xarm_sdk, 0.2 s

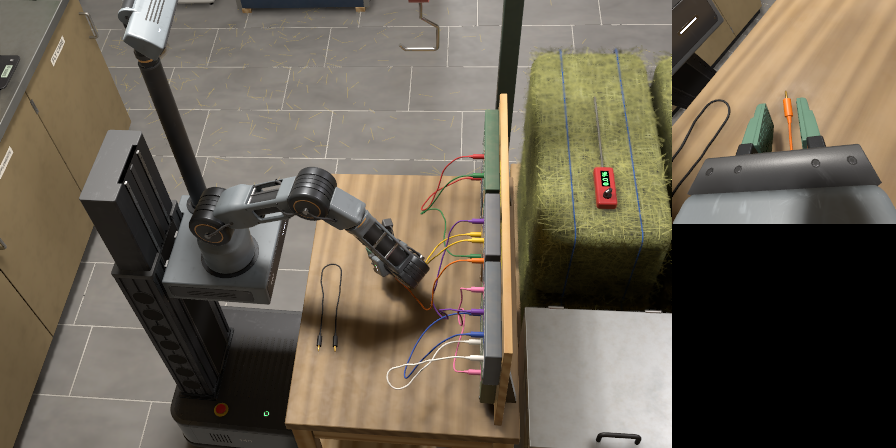R 452 65 50, -55 66 -51, 77 64 -1, 32. Base. Camera 699 -1162 1812, -17 59 -79, 98 14 -10
arm.set_servo_cartesian([452.5, 64.8, 50.4, -179.3, -59.4, 129.3])
arm.set_gripper_position(286)
base.move(0.0, 0.0, 0.0)

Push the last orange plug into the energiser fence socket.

arm.set_servo_cartesian([442.6, 78.7, 31.3, -179.4, -59.5, 129.6])
base.move(-0.1, 0.0, 0.0)
